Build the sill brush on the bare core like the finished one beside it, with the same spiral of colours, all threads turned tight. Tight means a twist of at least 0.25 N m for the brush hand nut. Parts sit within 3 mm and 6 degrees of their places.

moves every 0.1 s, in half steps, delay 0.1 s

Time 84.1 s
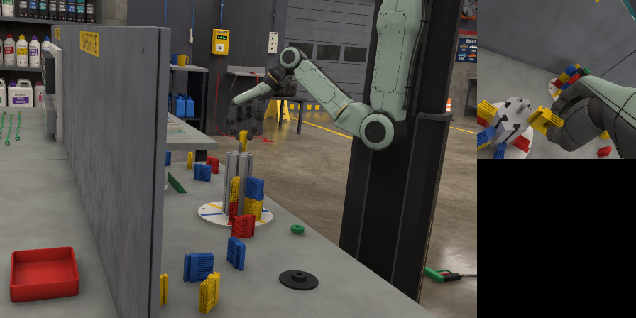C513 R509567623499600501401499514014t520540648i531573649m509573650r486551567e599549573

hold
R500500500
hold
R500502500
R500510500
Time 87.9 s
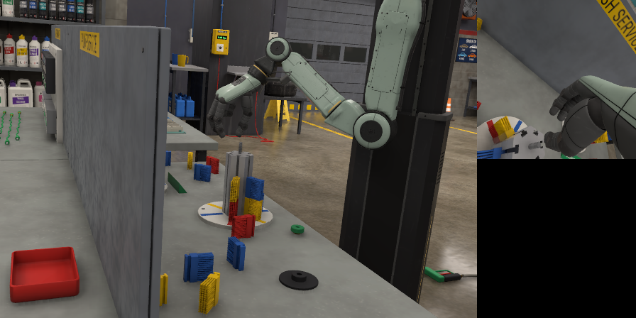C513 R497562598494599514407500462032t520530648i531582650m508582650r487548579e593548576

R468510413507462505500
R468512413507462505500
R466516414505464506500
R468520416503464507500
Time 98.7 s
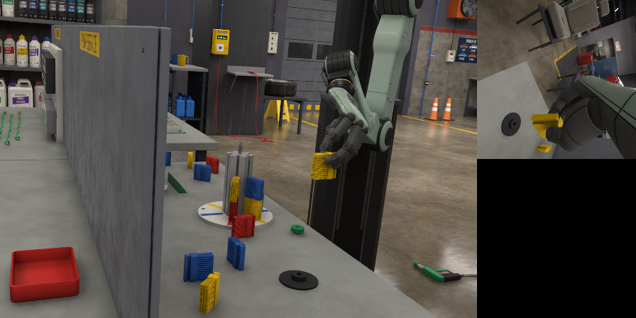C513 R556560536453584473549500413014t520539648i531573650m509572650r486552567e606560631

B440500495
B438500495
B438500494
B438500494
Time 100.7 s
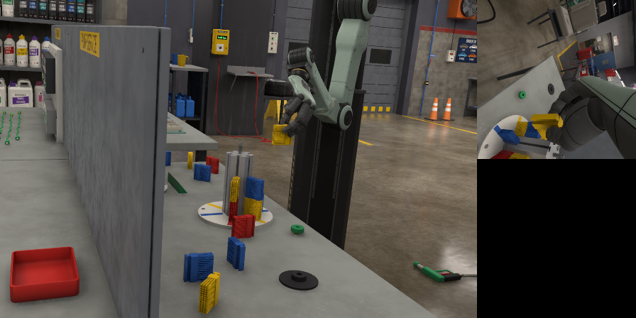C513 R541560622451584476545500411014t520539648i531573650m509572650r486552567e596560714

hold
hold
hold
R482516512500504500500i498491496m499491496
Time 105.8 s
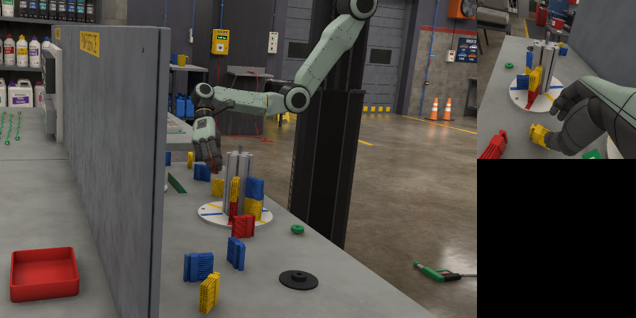C513 R490600652537593493479500402033t519530649i531582650m508582650r487549579e553546710

R500504500
hold
hold
R500516500500502500500
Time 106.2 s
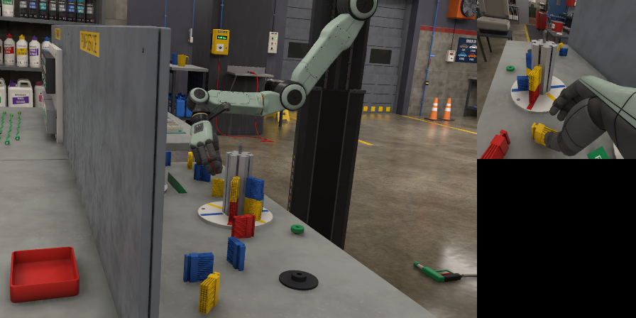C513 R490601652542591491479500402033t519530649i531582650m508582650r487549579e550544710

R501534502500504500500
R501542502
R501544502t500501500i500499500m500497499
R500538500t500505500i500496500m500494499
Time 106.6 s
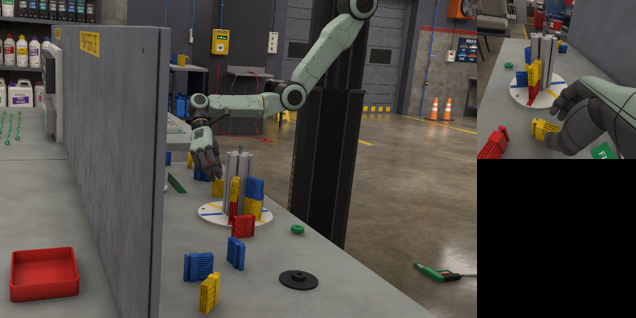C513 R490609652542590491478500402033t519530649i531582650m508582650r487549579e550544710

R500528500t500508500i500493500m500491500
R500514500t500511500i500490500m500490500
Rt500509500i500490500m500495500
Rt500498500i500496500m499500500
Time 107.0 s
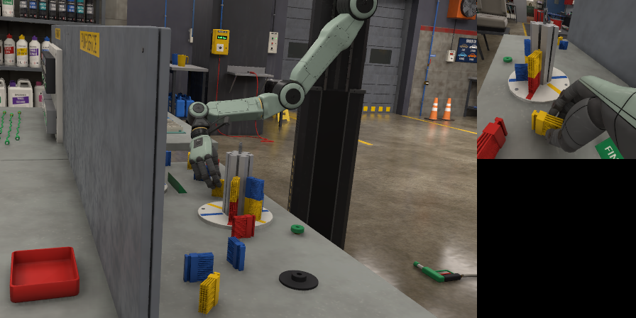C513 R490614652541591490478500403016t520538649i531574650m508573650r487549579e549543710

Rt500504498i499499499m500497498
Rt501512496i498497498m500493497r500500497
Rt502520494i498494498m500491497
R500496500t502519494i499492497m499491497r500500496
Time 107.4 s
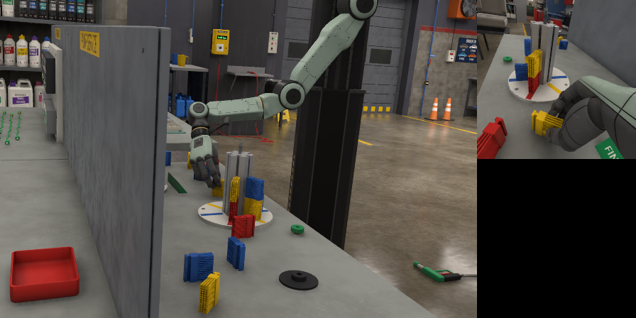C513 R490614652541591491478500403015t520539648i530573650m509572649r487549578e549543710

R500478497500502500500r500500497
R501456492i499491497r500500497
R501434479500508500500r500500497
R502420465500514500500r500501497
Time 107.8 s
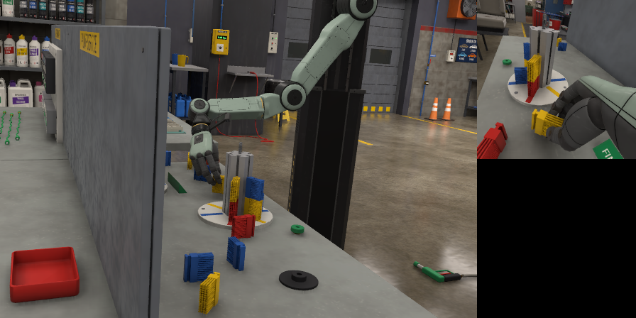C513 R490609651541591490477500403014t520540648i531573650m508572650r487549574e551544710

R503416456500518500500
R503416453502520499500r500501497
R504418451500522497500
R502418449499522498500r500501497
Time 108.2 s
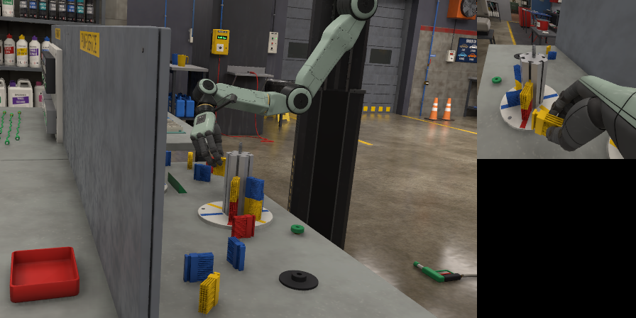C513 R491589641539591485462501407014t520540648i531573650m508572650r487550570e557547707

R504418448500522500500
R506418447500522500500
R504420445499520498500
R503426443499520498500
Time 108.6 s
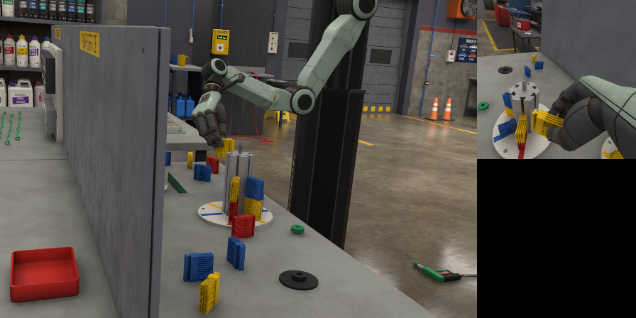C513 R491573630536591479449501414014t520540648i531573650m508572650r487551568e558547704

R503446441500518500500
R503470443500514500500
R504502463500508500500
R501526486500504500500
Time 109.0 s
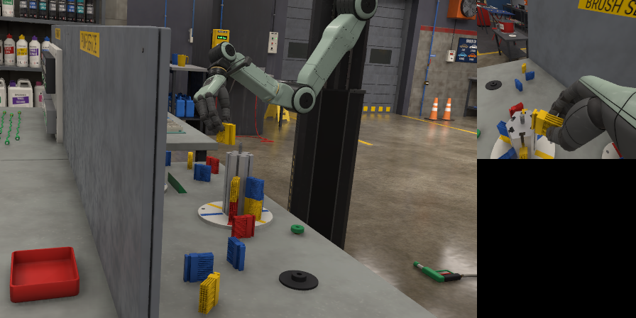C513 R492561616533591474437501422014t520540648i531573650m508572650r487551568e557545697

R502522499
hold
hold
R500500500
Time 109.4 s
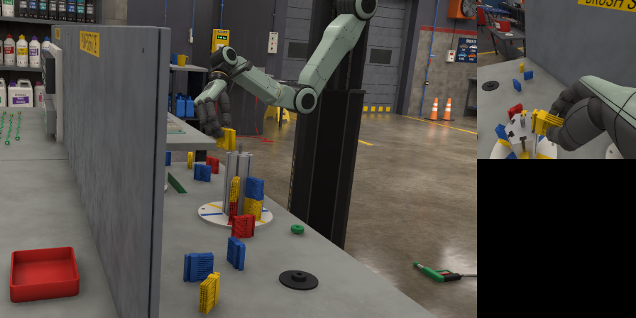C513 R492564616533591474436501423014t520540648i531573650m508572650r487551568e558545697

hold
R500500503497498503500
R501498504495494504500
R501498504497494505500
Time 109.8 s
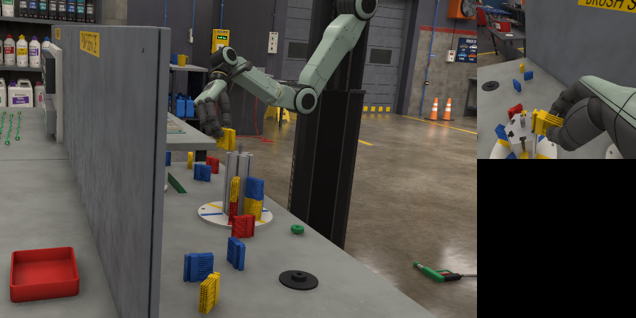C513 R492564616533591474437500423014t520540648i531573650m508572650r487551568e558546698

R501500504497494505500
R501504502497496503500
R500508500
R501510502
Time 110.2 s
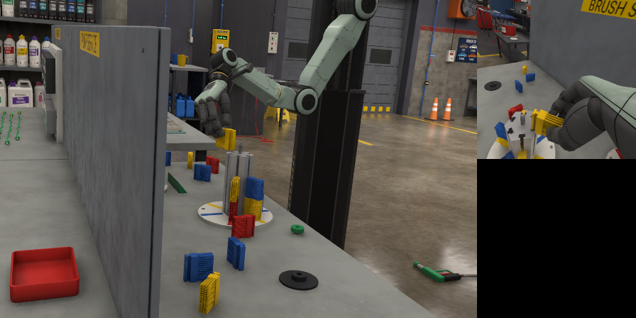C513 R492565617531591473440496420014t520540648i531573650m508572650r487551568e559546699

R501508502
R500508500
R500508500
R500506500
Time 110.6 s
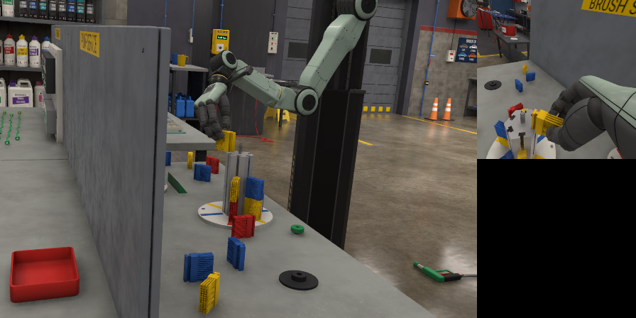C513 R492567617531591473440496420014t520540648i531573650m508572650r487551568e559547699

hold
hold
Rt501517495m499490496r500501499
R500502500
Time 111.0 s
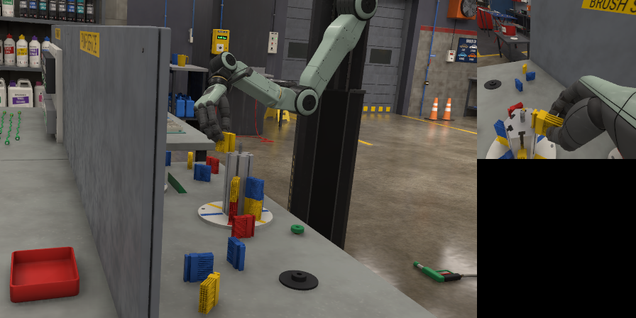C513 R492567617531591472440496420014t520540648i531573650m508572650r487551568e560547699

R500516500
R500534500
R501548502
R500558500
